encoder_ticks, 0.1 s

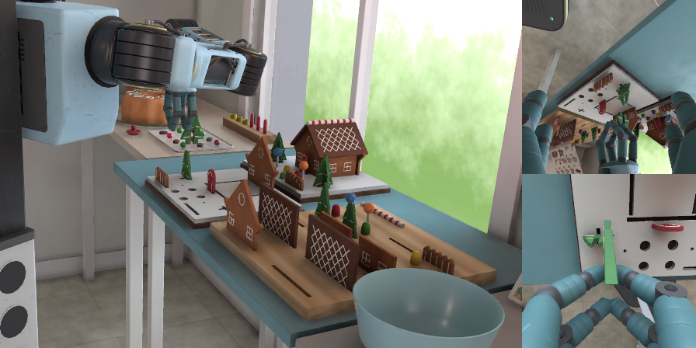R joints 80 8 -77 77 -102 99 8, 488 19 987, -1 -1 -100, -52 -85 1, 2, tips 19 -9 131, 19 9 131, -19 6 130, -19 -4 130. L joints 116 83 -111 124 -66 66 51, 414 221 1056, 15 -51 -85, 97 25 2, 112, tips 19 66 131, 19 -66 131, -19 -66 131, -19 66 131. Torso joints 721. Base. Camera -769 -978 1352, 82 49 -29, 53 -85 6
2959,2137,1173,2919,885,3179,2141,2,19,-9,131,19,9,131,-19,6,130,-19,-4,130,3372,2996,790,3458,1295,2802,2628,112,19,66,131,19,-66,131,-19,-66,131,-19,66,131,721,0,0,2048

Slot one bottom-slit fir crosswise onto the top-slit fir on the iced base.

2951,2098,1159,2871,868,3149,2121,0,19,2,126,19,-8,123,-19,-8,123,-19,10,123,3372,2994,790,3458,1295,2801,2630,112,19,66,131,19,-66,131,-19,-66,131,-19,66,131,721,0,0,2048
